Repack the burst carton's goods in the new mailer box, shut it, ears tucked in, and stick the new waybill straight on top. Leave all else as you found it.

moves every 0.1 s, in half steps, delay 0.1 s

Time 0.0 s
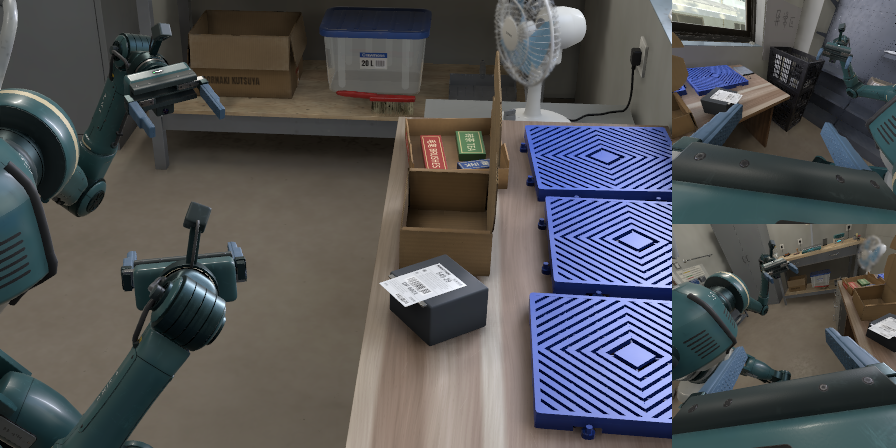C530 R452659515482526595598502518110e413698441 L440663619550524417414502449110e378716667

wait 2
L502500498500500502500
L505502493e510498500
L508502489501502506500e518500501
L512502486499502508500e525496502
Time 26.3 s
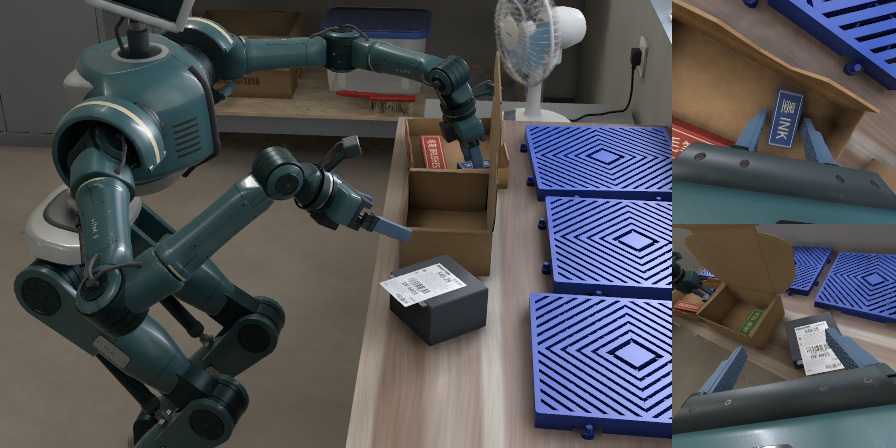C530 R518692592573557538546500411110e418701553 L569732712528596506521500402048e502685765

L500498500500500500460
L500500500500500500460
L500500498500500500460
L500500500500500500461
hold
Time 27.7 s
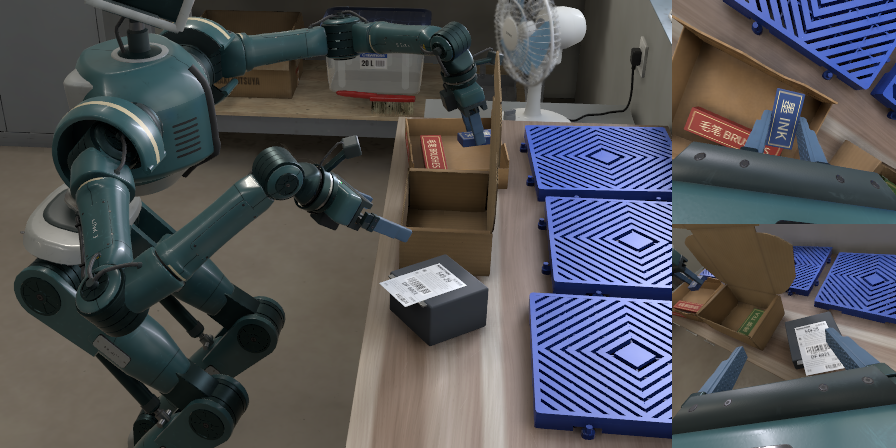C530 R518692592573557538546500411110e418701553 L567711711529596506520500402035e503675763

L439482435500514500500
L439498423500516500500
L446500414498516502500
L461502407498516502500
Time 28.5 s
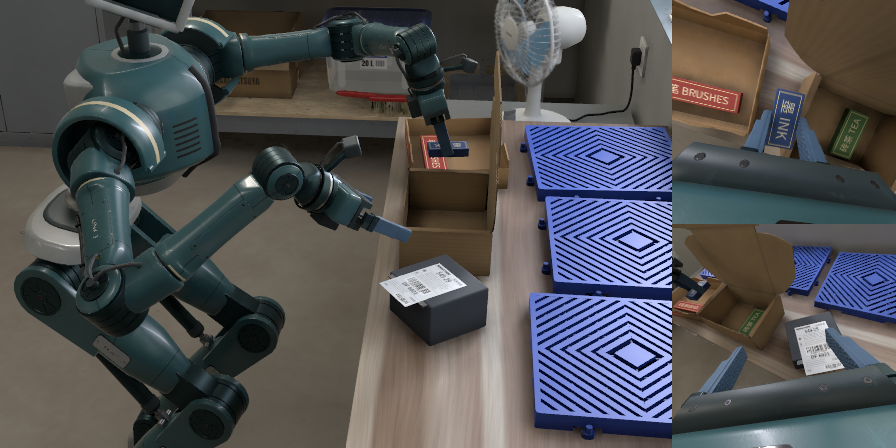C530 R518692592573557538546500411110e418701553 L549707679529596500498500400035e506674748

L488498403500516498500
L492498422498512498500
L493500442498508500500
L495500470500504500500
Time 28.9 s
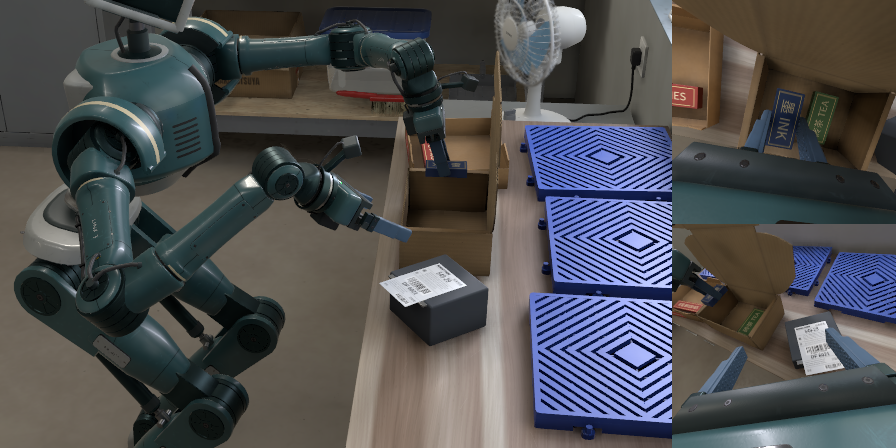C530 R518692592573557538546500411110e418701553 L546706658529596496487500401035e507672729

L498500490
hold
hold
hold
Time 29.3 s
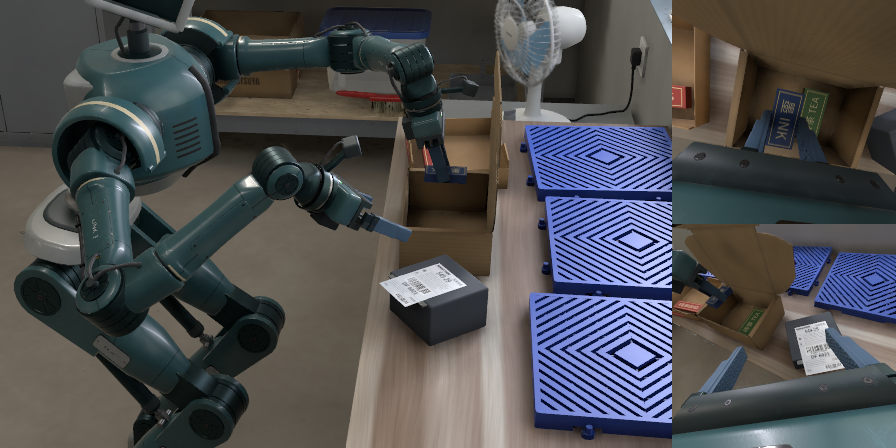C530 R518692592573557538546500411110e418701553 L546707656529596496486500401035e507672728

L498526500
L498552500500502500500
L500574500
L500580500
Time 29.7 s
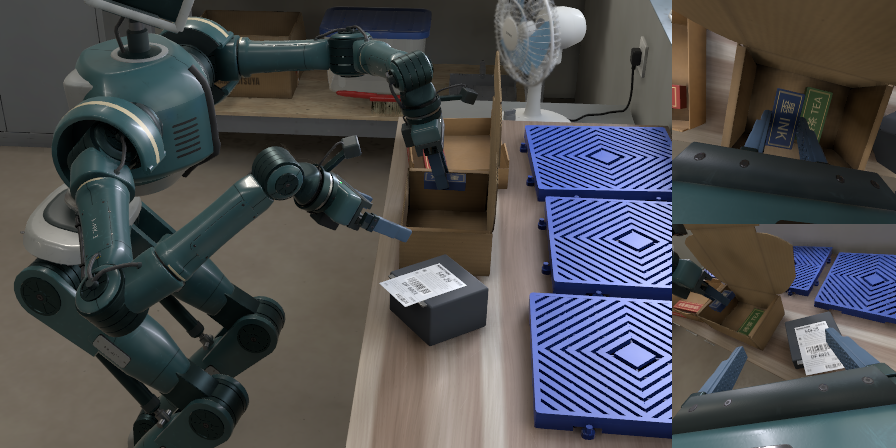C530 R518692592573557538546500411110e418701553 L545712656529596496486500401035e507675729

L500580500
L500570502
L500552502
L500534500
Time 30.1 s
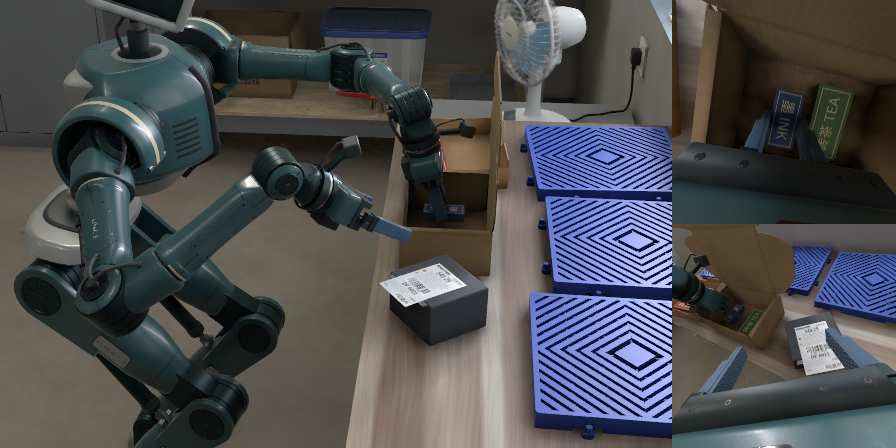C530 R518692592573557538546500411110e418701553 L546728656529596496485500401035e507683730

L500516498
hold
hold
L500502500500500498514
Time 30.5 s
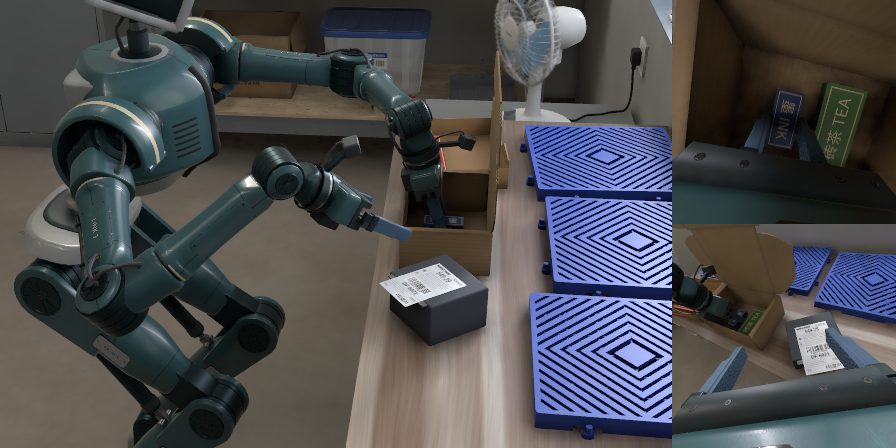C530 R518692592573557538546500411110e418701553 L545732656528596495485500401035e507686731

hold
hold
hold
hold
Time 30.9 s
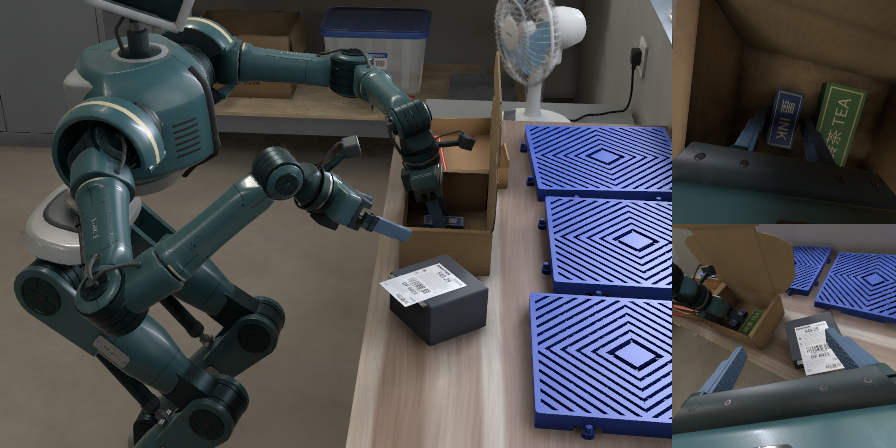C530 R518692592573557538546500411110e418701553 L545732656529596495485500401049e507686731

hold
L500476500500500500508
L500446500
L500412498
L500402502
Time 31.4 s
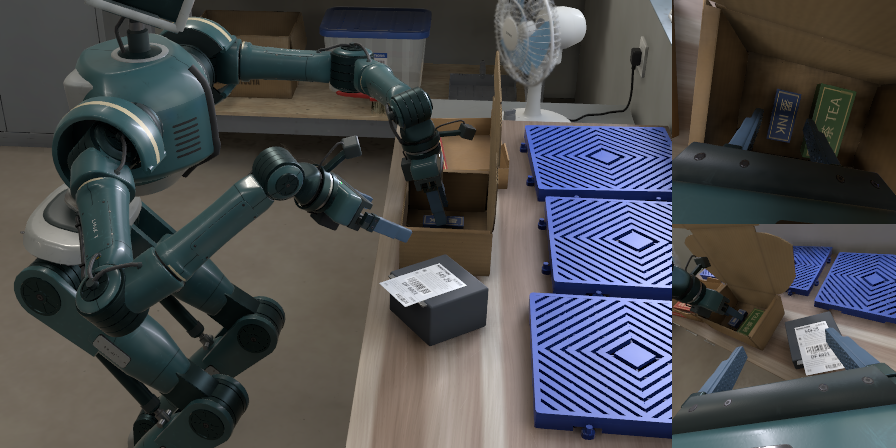C530 R518692592573557538546500411110e418701553 L545725656528596495485500401057e507683731

L501414520500510500500
L502438540500524500500
L503468554500532498500
L503490558500536500500
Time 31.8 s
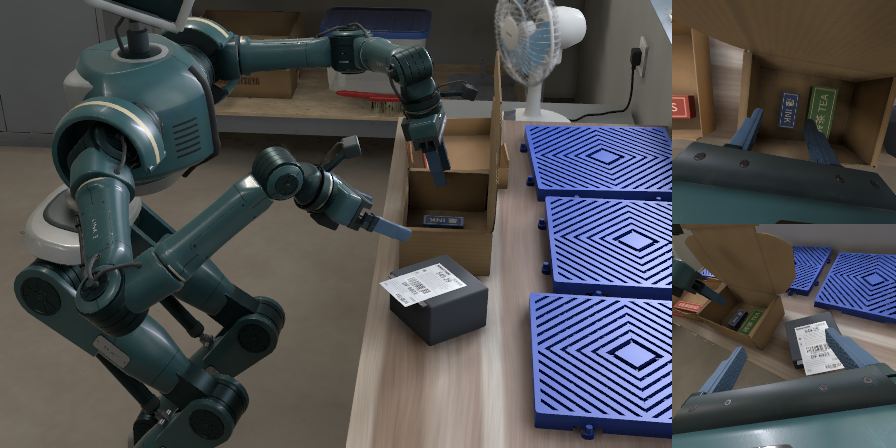C530 R518692592573557538546500411110e418701553 L546709661528596492474500403057e507675734

L504500562500536500500
L502502562500536500500
L500502563500538500500
L502500561500538500500
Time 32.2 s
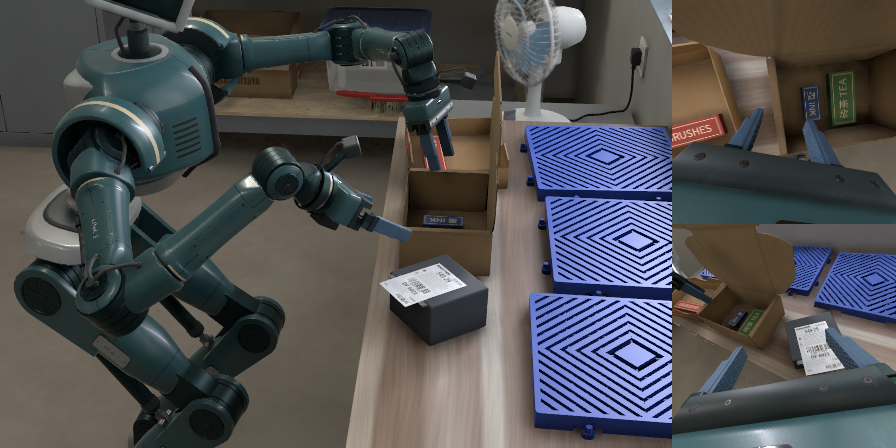C530 R518692592573557538546500411110e418701553 L547709674525596485449500414057e506676749

L502500562500536500500
L502500562500536500500
L502500562500536500500
L500500563502538500500
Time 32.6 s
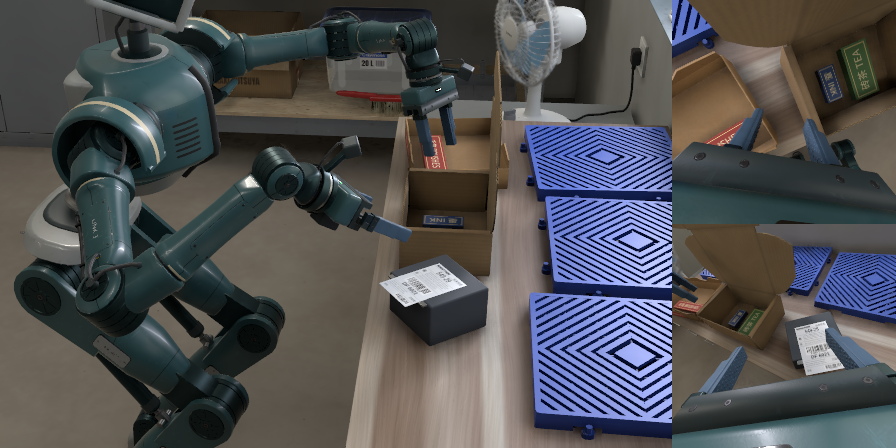C530 R518692592573557538546500411110e418701553 L547709687521595478428500431057e503678763

L500500565502538500500
L502500564500536500500
L502500564500536500500
L500500563500538500500
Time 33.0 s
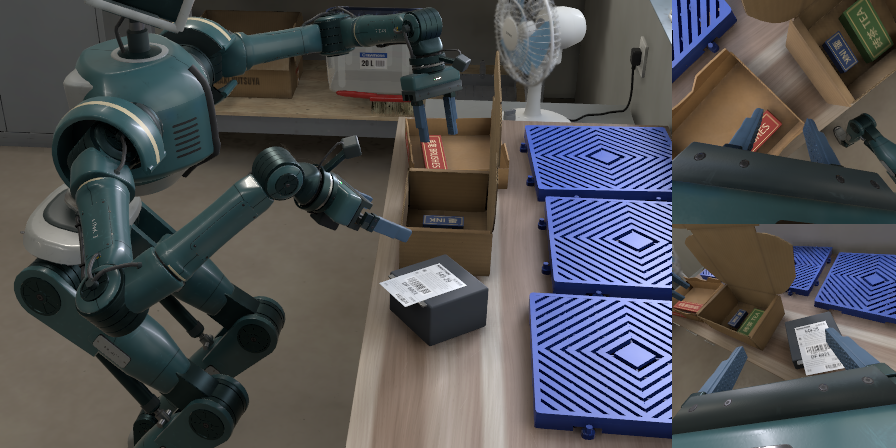C530 R518692592573557538546500411110e418701553 L548709703513596474410500456057e497680775

L500500563500538500500
L500502563500536500500
L500500565502536500500
L500502563502536500500
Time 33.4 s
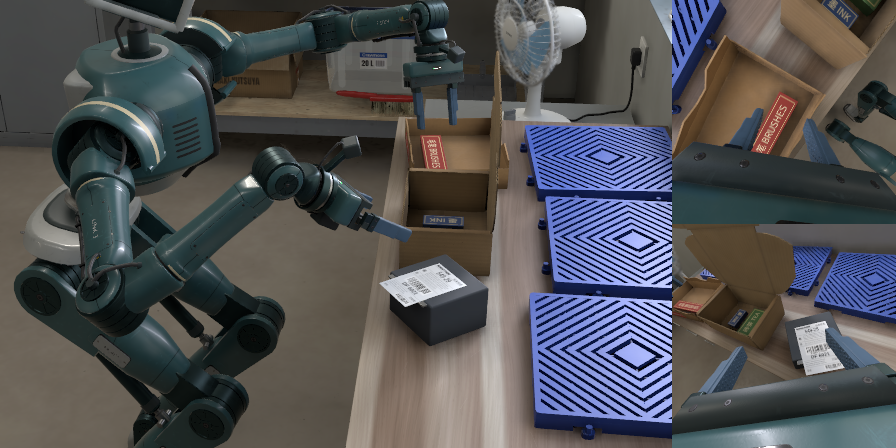C530 R518692592573557538546500411110e418701553 L548709716505596471402500482057e493681782

L500518561500534500500
L500536553500530500500
L501548532502518500500
L500550512502508500500
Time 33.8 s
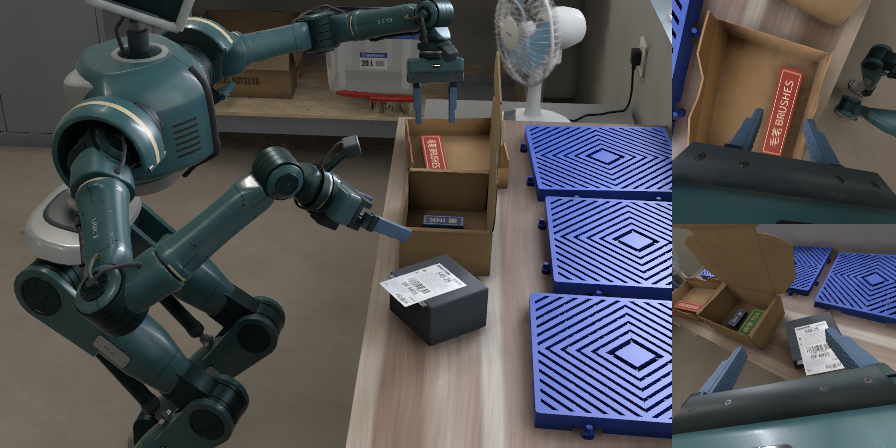C530 R518692592573557538546500411110e418701553 L549713726500596470400500501057e490682785

L498534500
hold
L500502500
hold
L500504500
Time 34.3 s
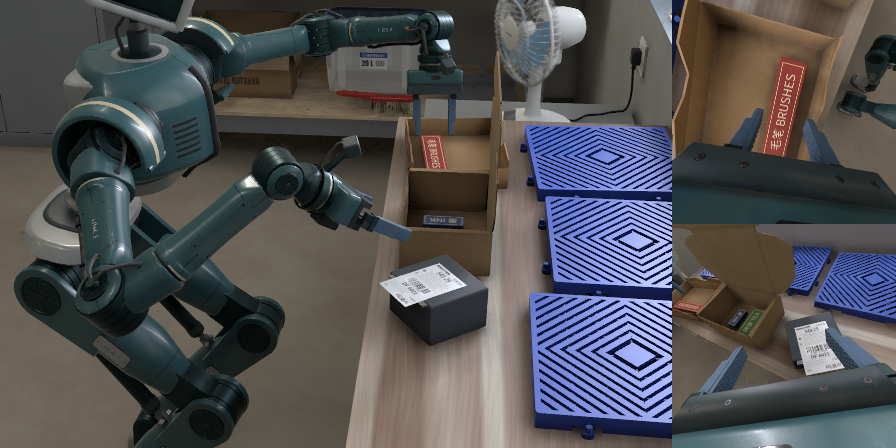C530 R518692592573557538546500411110e418701553 L549719726499596471400500503057e489685786

L500520498
L500540498
L500546500
L500542500
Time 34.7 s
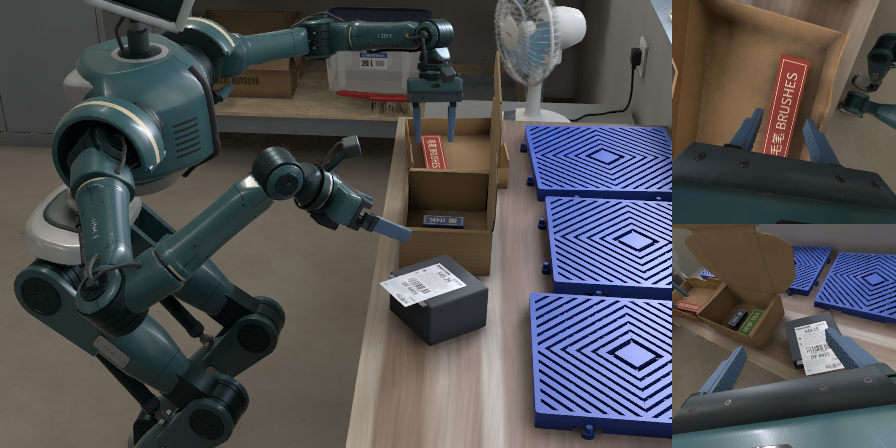C530 R518692592573557538546500411110e418701553 L548725726499596471400500503057e489686787

L500536500
L500532500
L500520502
hold
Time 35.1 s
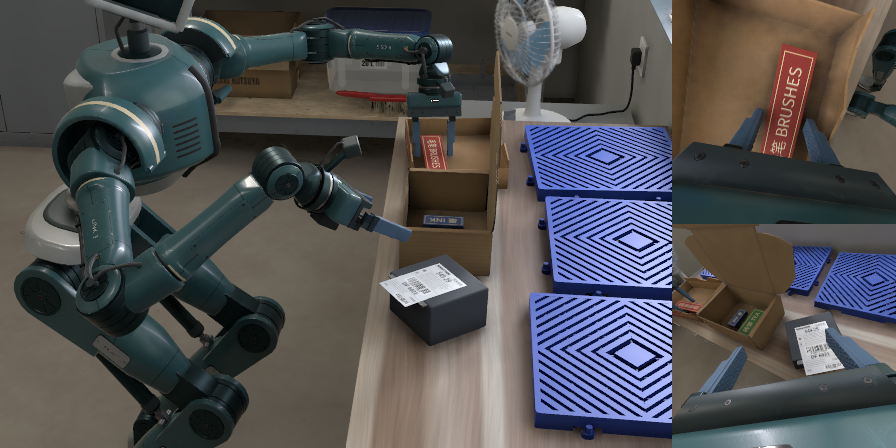C530 R518692592573557538546500411110e418701553 L548732726499596471400500503057e488689787

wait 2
L500498500500500500460
L500498500500500500460
L500500500500500500460
L500500500500500500460
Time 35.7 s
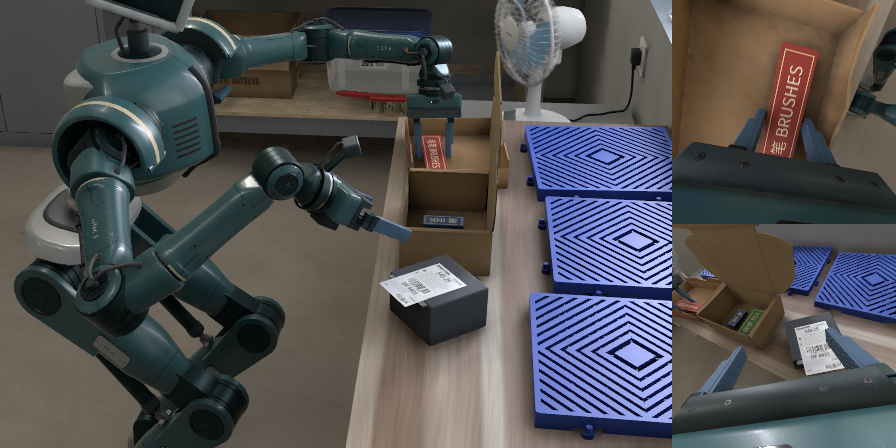C530 R518692592573557538546500411110e418701553 L548732726499596471400500503045e488689787

L500500500500500500490
L500500500500500500490
L500486498500500500490e500486502
L500462498e504480499
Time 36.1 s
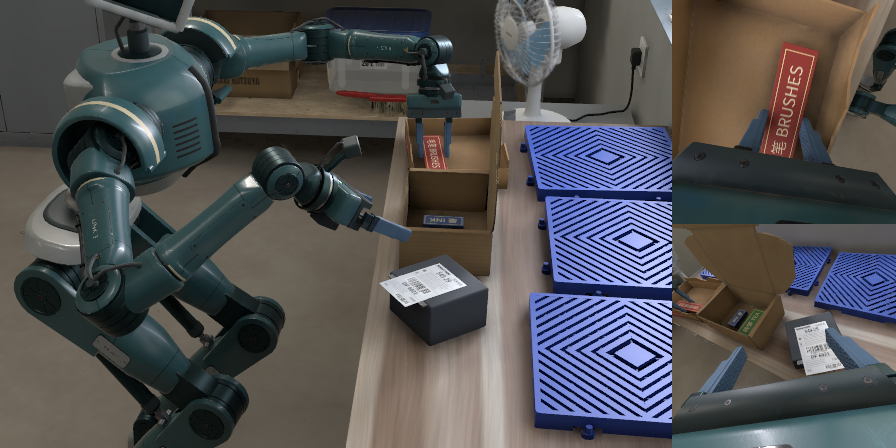C530 R518692592573557538546500411110e418701553 L548732726499596471400500503043e488688787

L500430500
L500408498
L500404486
L498414462498502500500
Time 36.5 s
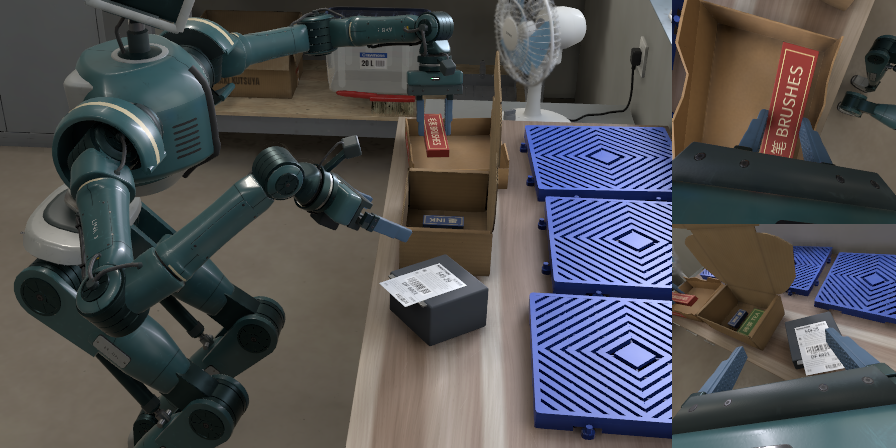C530 R518691592573557538546500411110e419702553 L548714725499596471400500503043e490683786

L497442434498504500500
L498472411500504500500
L498494397500504500500
L499500393500504500500
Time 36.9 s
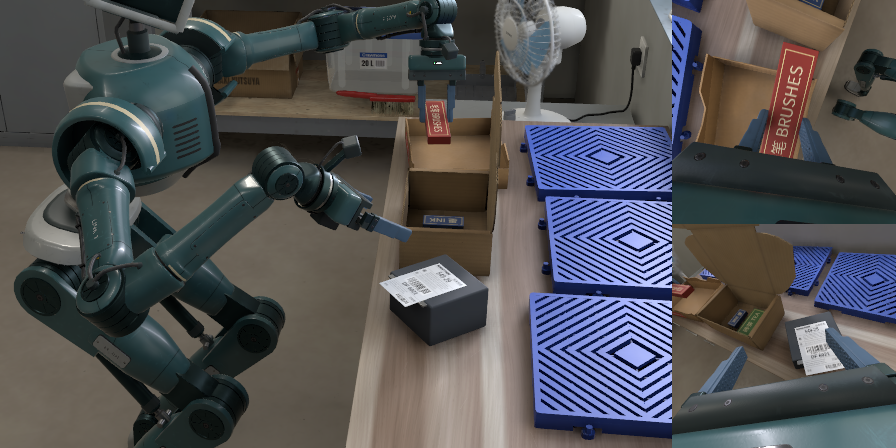C530 R518692592573557538546500411110e419702553 L547707708498596471400500506043e497680775

L499500393500504500500
L497500395500504500500
L497502395500504500500
L497500393498504500500
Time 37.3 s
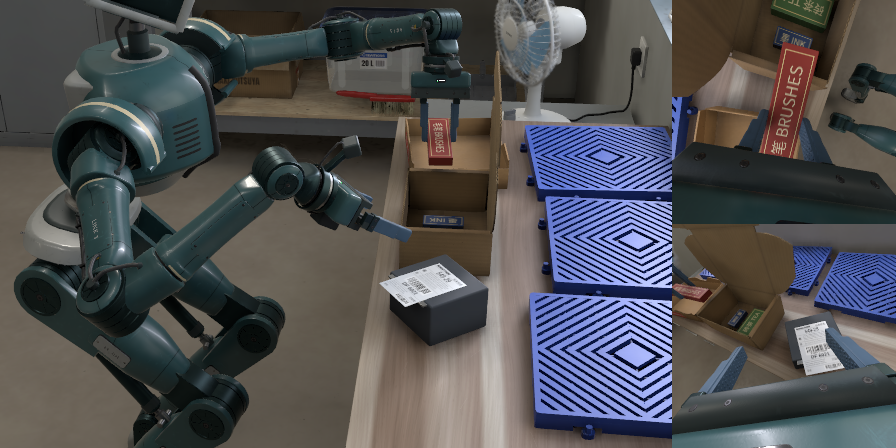C530 R518692592573557538546500411110e419702553 L546707689497596471400500508043e503679763

L497498393498504498500
L497498395500506498500
L499500395
L497502395500504500500
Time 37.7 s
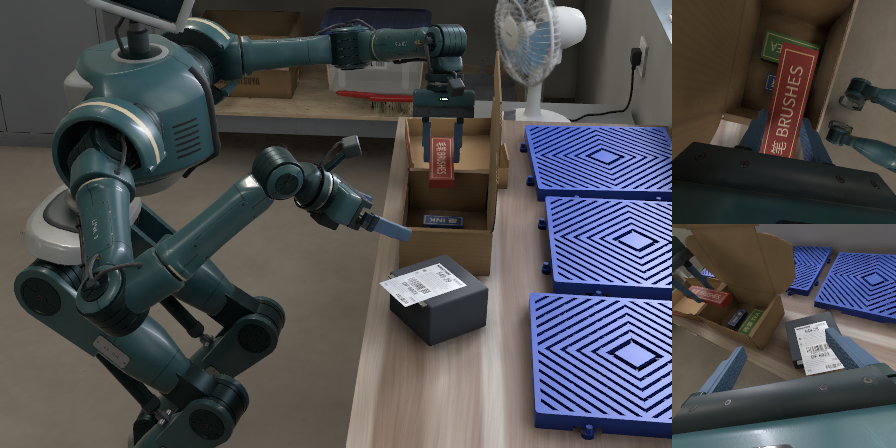C530 R518692592573557538546500411110e419702553 L545707666496596471401500512043e507677745

L497500407
L498498427500504498500
L501500453
L501500480
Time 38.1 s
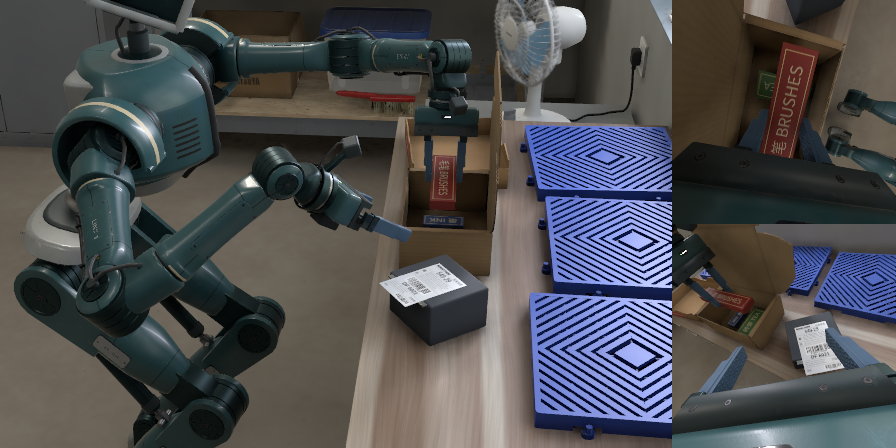C530 R518692592573557538546500411110e419702553 L544707647496596472401500515043e506674724

hold
hold
hold
L500520502
L501542504
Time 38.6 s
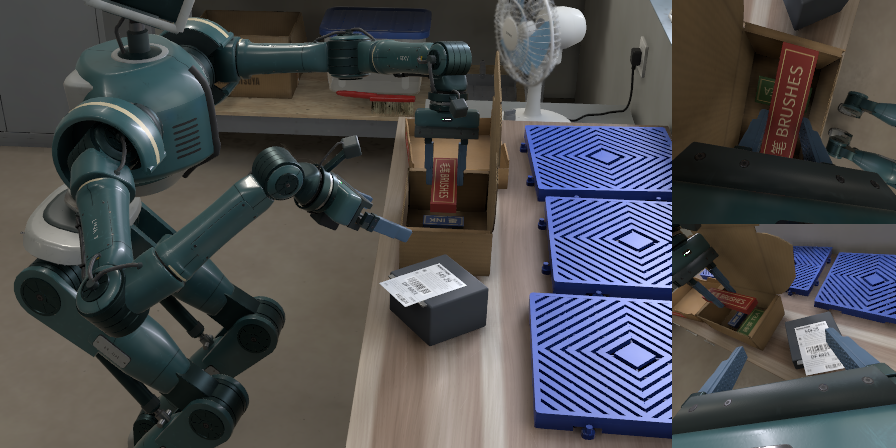C530 R518692592573557538546500411110e419702553 L545707647496596471401500515043e506674724

L501562504
L500568502
L500564500
L500552500
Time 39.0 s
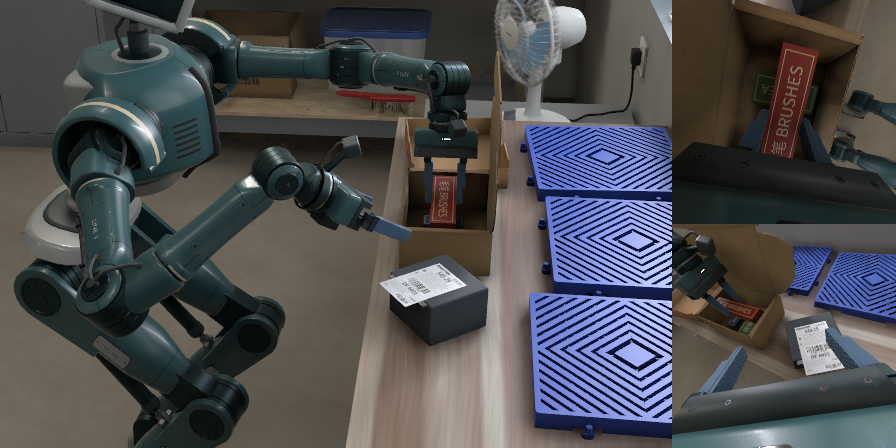C530 R518692592573557538546500411110e419702553 L545718647496596471401500515043e507680726

L500538500
L500528502
L500512500
hold
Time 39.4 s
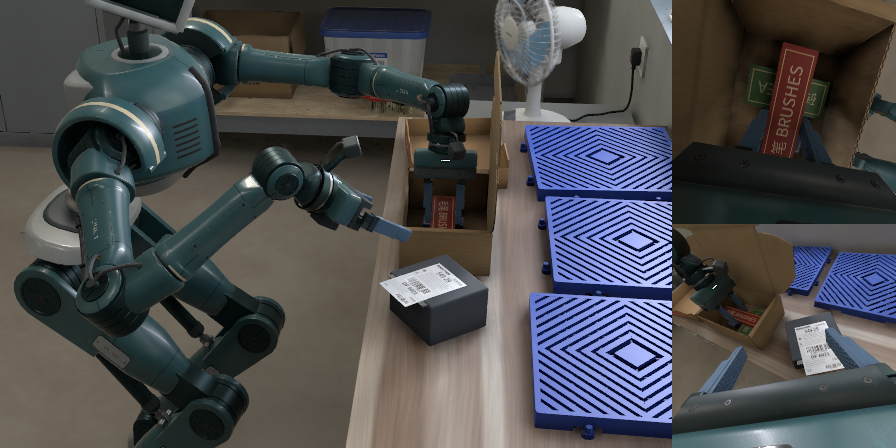C530 R518692592573557538546500411110e419702553 L545727647496596471401500515043e507685727

L500500500
hold
L500500500500500500515
hold
hold
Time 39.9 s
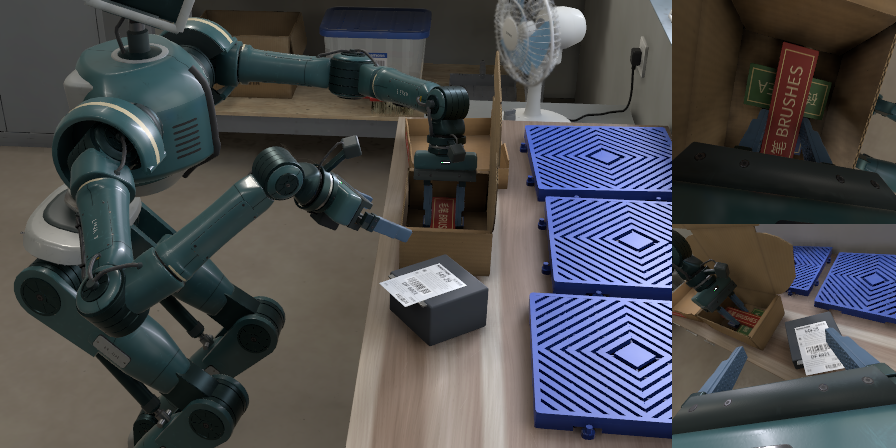C530 R518692592573557538546500411110e419702553 L545727647496596471401500515049e507685727

hold
hold
hold
L500474500
L500444500
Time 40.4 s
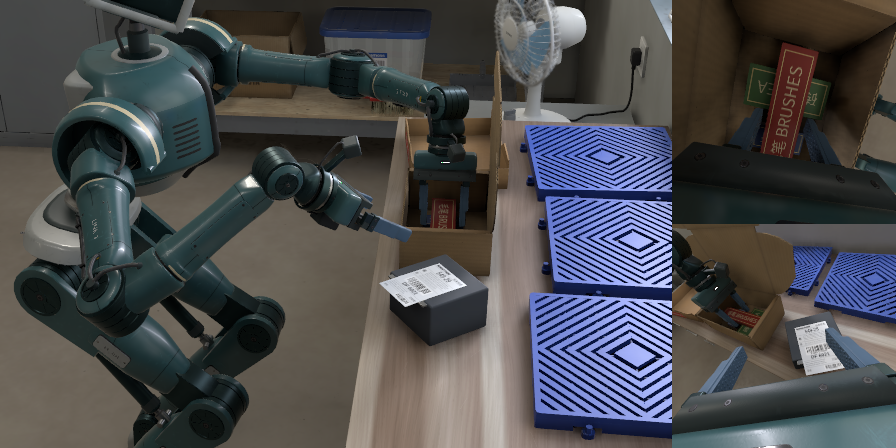C530 R518692592573557538546500411110e419702553 L545727647496596471401500515058e507685727

L498414500
L497406507498496500500
L494418527489488498500
L490444550483478495500
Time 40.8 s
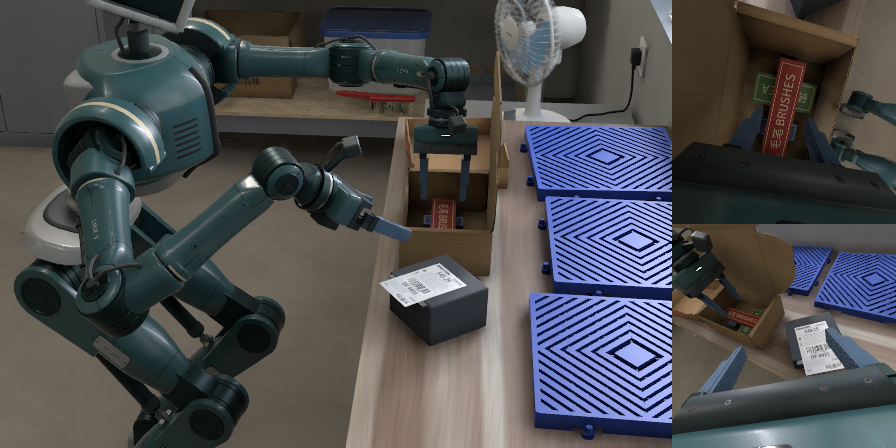C530 R518692592573557538546500411110e419702553 L544710648497595470401501513058e507676730

L486466565481472493500
L482478564481472493500
L484484565481472493500
L484484567479470493500
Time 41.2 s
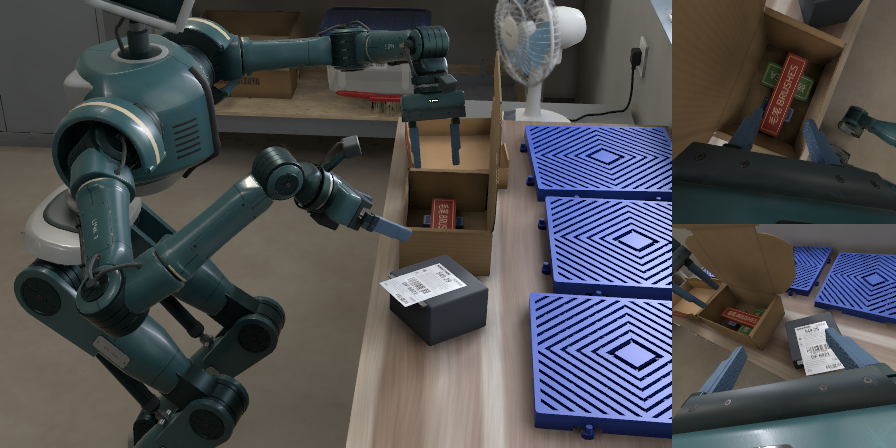C530 R518692592573557538546500411110e419702553 L541703662509590457401507492058e506679753

L484484567479470493500
L484484567481472493500
L487484569481472493500
L486482567479472493500
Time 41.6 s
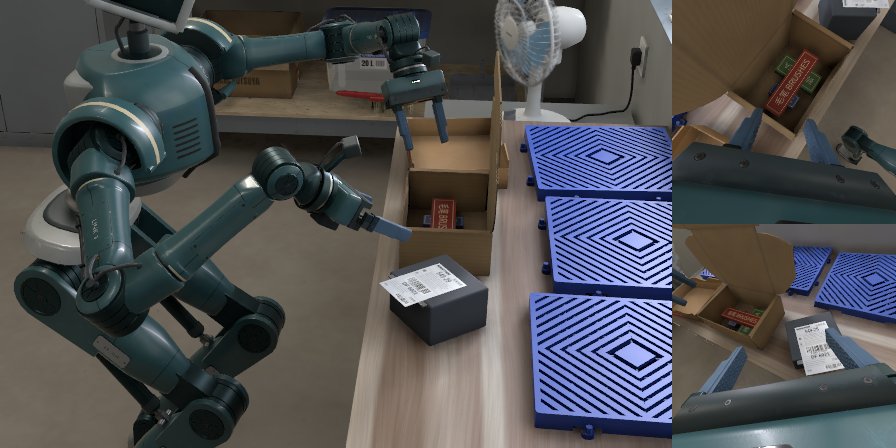C530 R518692592573557538546500411110e419702553 L539700674523583448404509472058e500682769

L485484569479472493500
L485482569481470493500
L485482569481470493500
L485484569481472493500
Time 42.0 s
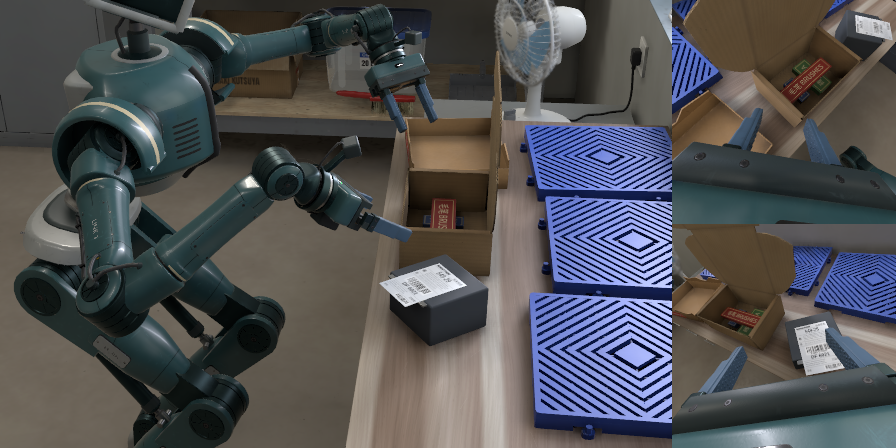C530 R518692592573557538546500411110e419702553 L536696689538572443413508451058e489684786

L485482571481472493500
L487482569481472493500
L489486556483476495500
L493490542489484496500
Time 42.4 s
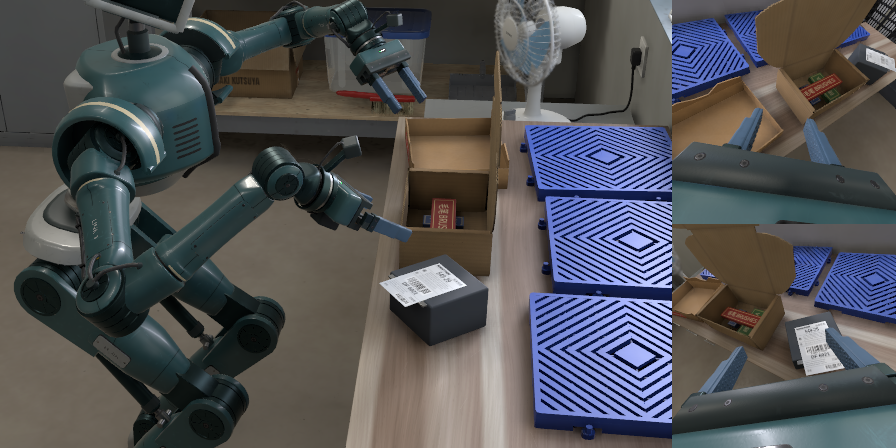C530 R518692592573557538546500411110e419702553 L533692704554562443426503433058e474684801

L495496521494492499500
L499498508
L500500500500500500500
hold
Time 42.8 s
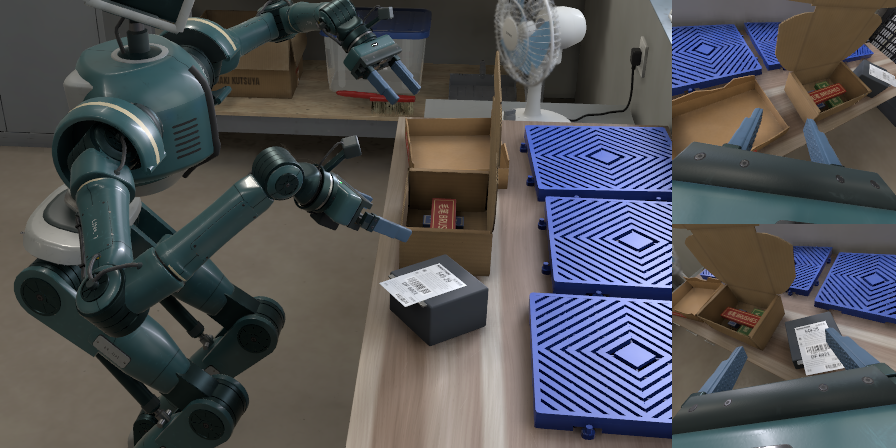C530 R518692592573557538546500411110e419702553 L532691709559557443431499427058e467682805

hold
hold
Le505514495
Le507524495
Le509528492
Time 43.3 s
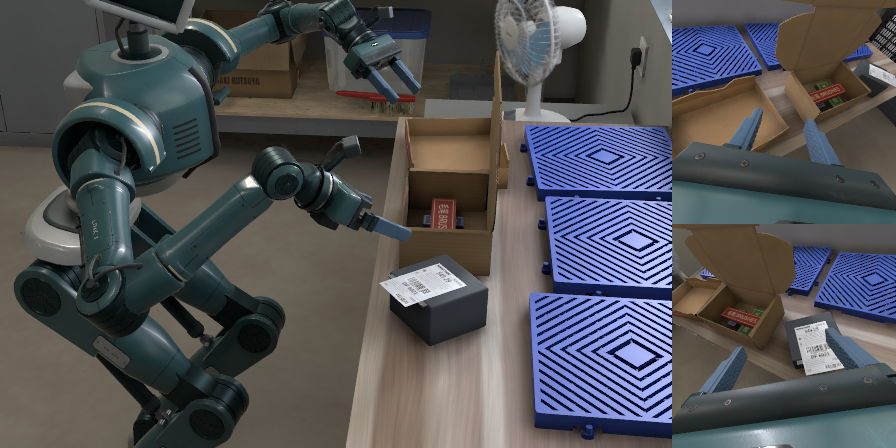C530 R518692592573557538546500411110e419702553 L532691709559557444431500427058e467683805

L500500500e509526491
L500502498502500500500e511528490
Le514536486
Le516544483
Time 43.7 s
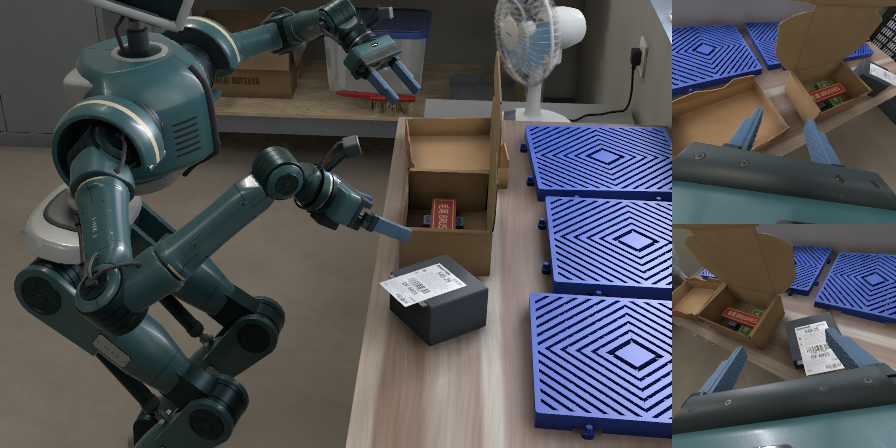C530 R518692592573557538546500411110e418701553 L532691709560557444431500427058e470691802

Le514538484
hold
hold
hold
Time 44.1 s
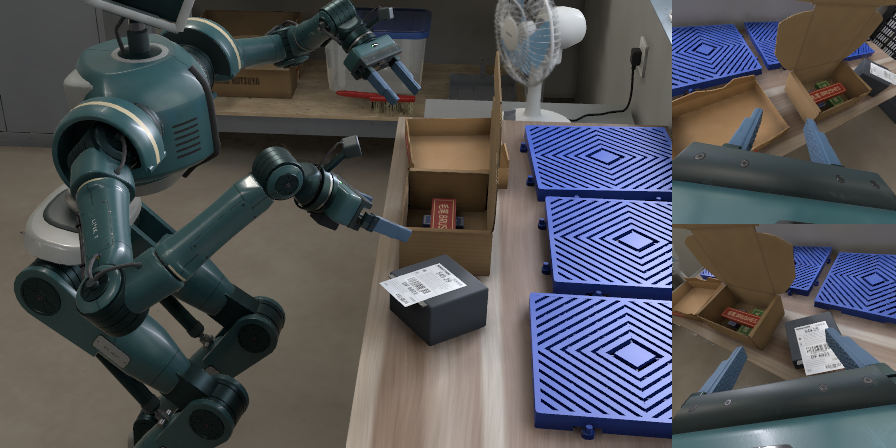C530 R518692592573557538546500411110e418701553 L533691709560557444431500427058e472696800

R528502496500506500462 L526504496500494500514
R557506491502512498500 L556508493498488498500
R585510488502520498500 L586514490498480498500
R599508486501524496500 L602514490497476496500
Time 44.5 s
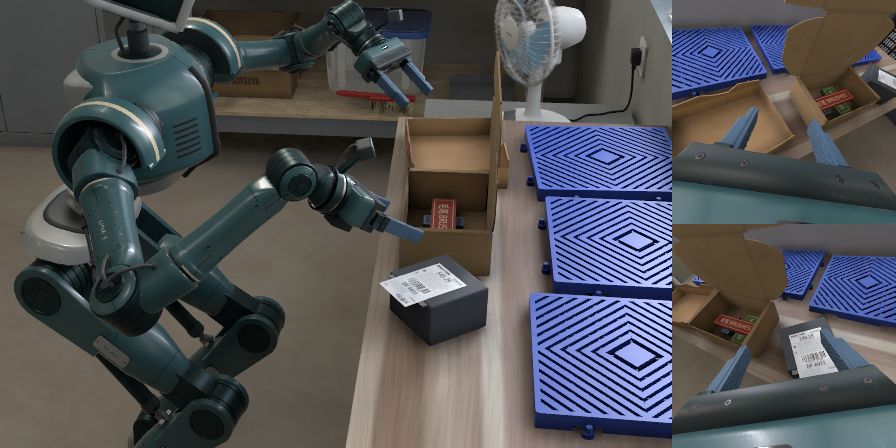C530 R526693591575556534541500409092e423703554 L540692708563557447436500423072e475698797

R607508483501526496500 L607514487499474496500
R609510483501526496500 L608514489499474496500
R607508485499524496500 L605512487497476496500
R600508490499522496500 L601512484497478496500
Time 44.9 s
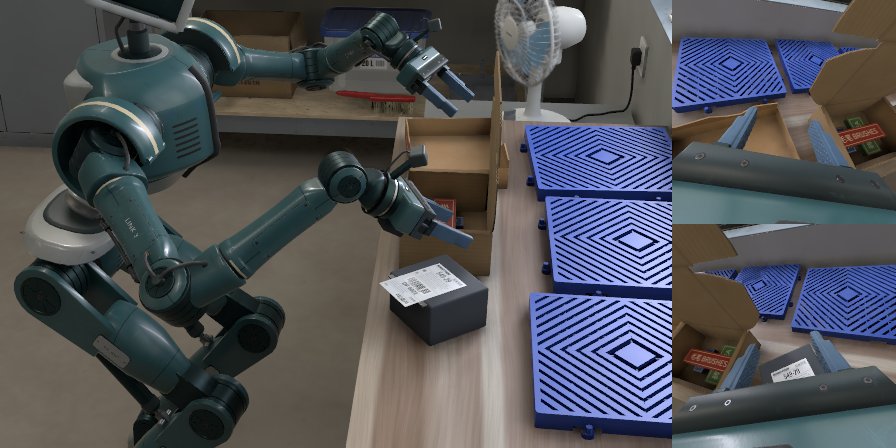C530 R551695586582554519522500403072e443704564 L565695704574554460452500412072e489704781

R586504504500516498500 L583508474499484496500
R568502519 L561504466499492496500
R533498527500506498500 L527500467500494498500
R498500527500510498500 L494500473500490500500
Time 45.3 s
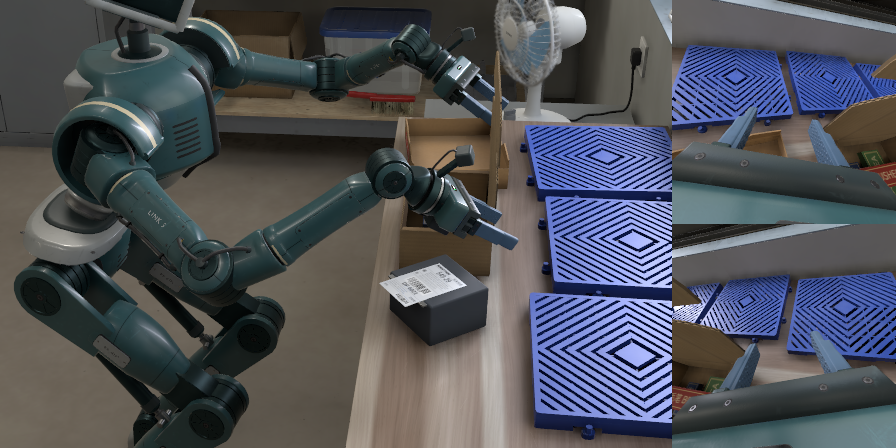C530 R565695588583554513515500401072e453702571 L578696698577553465459500409072e495705771

R473498523502514498500 L469496481500488498500
R463498520502514498500 L460498488500488498500
R460498529500510500500 L453500483498490500500
R461498535500504500500 L451500475498494500500
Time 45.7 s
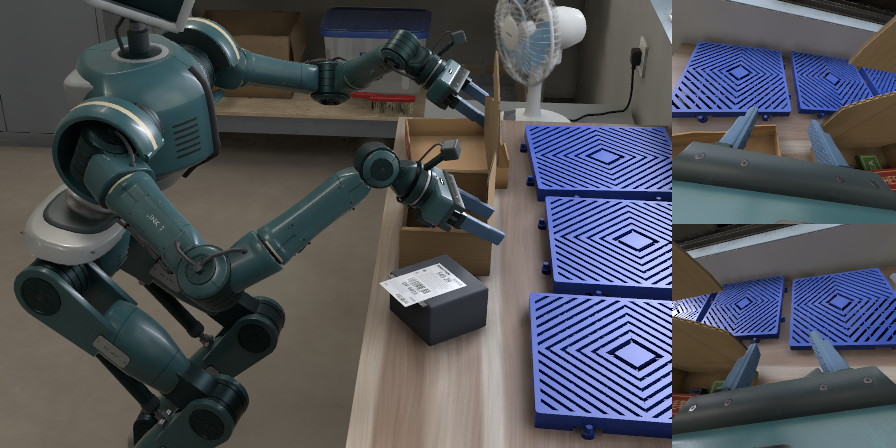C530 R559695591585553504505500400070e452704570 L572696697580553473468501405071e496706768

R468498542502496500500 L458500468498504500500
R472500539502490500500 L464502467500510500500
R482500537500486500500 L473502468500514500500
R489500534500484500500 L481500469500516500500
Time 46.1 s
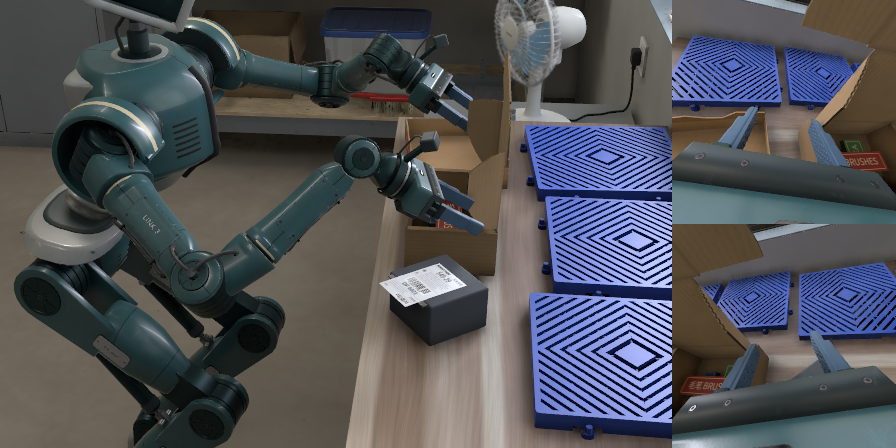C530 R553695600585553507509500400072e449706569 L563696690580553470464500407072e496707767

R495496531502482500500 L490498473500518500500
R498494527502480498500 L492494477500518498500
R502486522501478494500 L495486481497522494500
R503480518503476491500 L497480482495524493500
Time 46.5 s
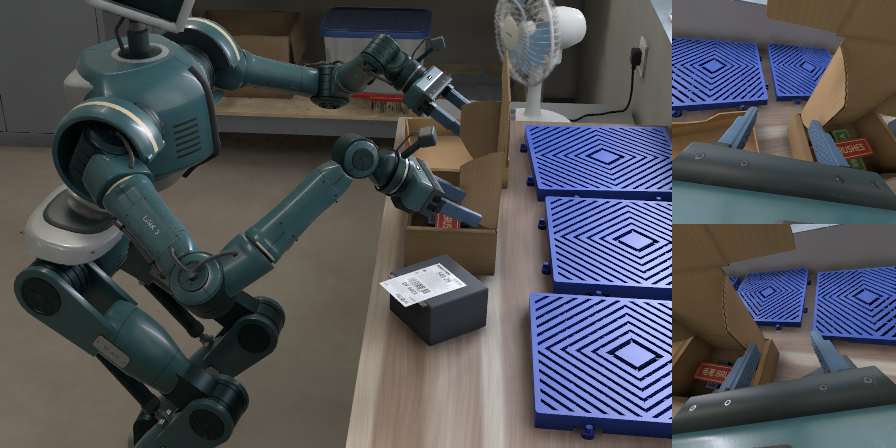C530 R552694605584552518521500402072e449706569 L561696686576552461454500411072e496707767

R503484518504476489500 L501482482494524491500
R503492518504476489500 L501490482492524491500
R505498517504476489500 L501496482492524489500
R505498517506476489500 L501498482492524489500
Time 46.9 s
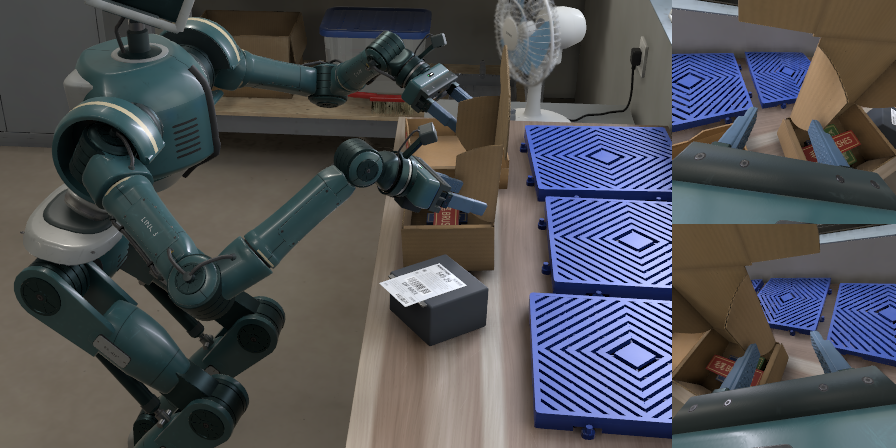C530 R553692609582544535539500408072e448707568 L561693681570544444437500422072e494708770

R505500521506474489500 L500500478491526491500
R508500525506474489500 L502502475491526493500
R510500527507476491500 L504502473493524493500
R510500527507476491500 L503500471492524491500
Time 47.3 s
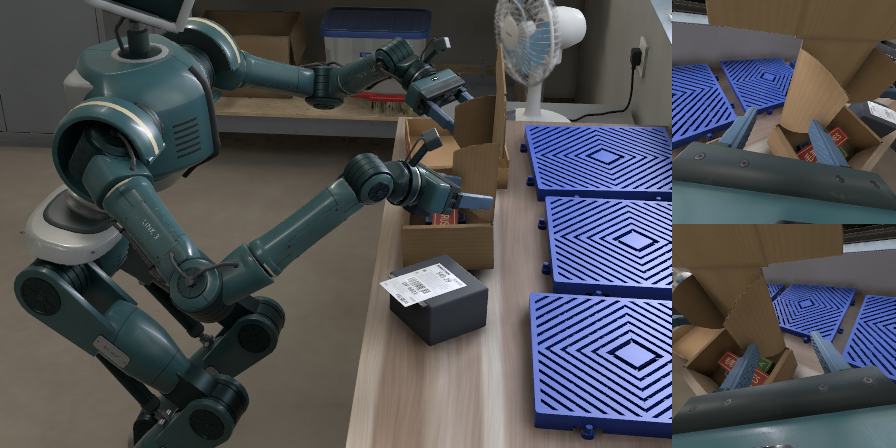C530 R555692614577536552556500417072e449709571 L562693676561537429424500435072e493710771

R513500532507476491500 L505500467491524491500
R516500536507478491500 L508500462489522494500
R521500541507482493500 L513500455491518495500
R525500541505488495500 L515500455495512497500
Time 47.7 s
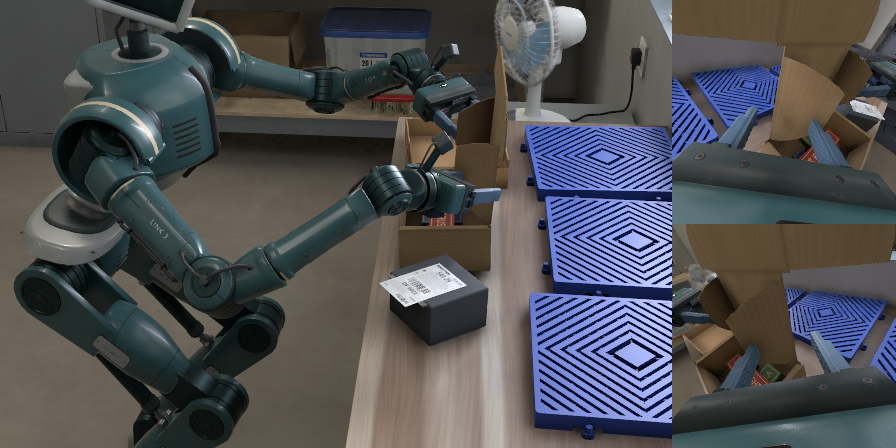C530 R559692621570529565568500427072e454711576 L563693668550529418415500448072e494711767

R517500528 L509500470498506498500
R506502511500498500500 L502500489
hold
hold
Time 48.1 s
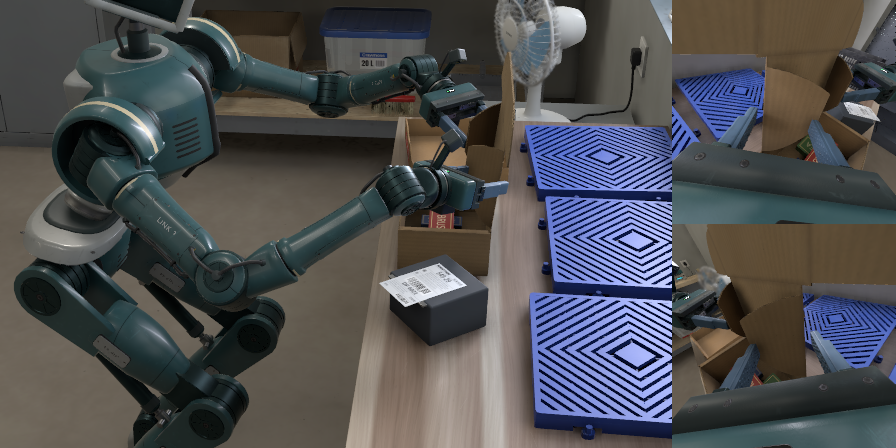C530 R561692625568527568570500429072e457711579 L564693665548528417413500450072e495711764

R513502504502500512460 L513500492502500510460
R524504508501500520460 L524500486501500518460
R525504504500500514460 L525502490501500516460
R518504499501500506460 L518504497501500506460
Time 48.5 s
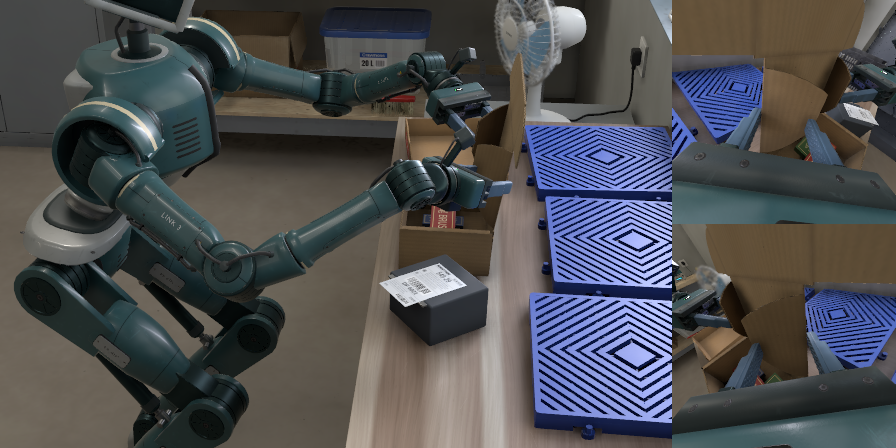C530 R564692625566533568570507429054e461706581 L568693663545532417414493450053e498708760

R514504498500500502462 L512504500500500502463
R510502500 L508502499500500500500
R506502501 L504502497
hold
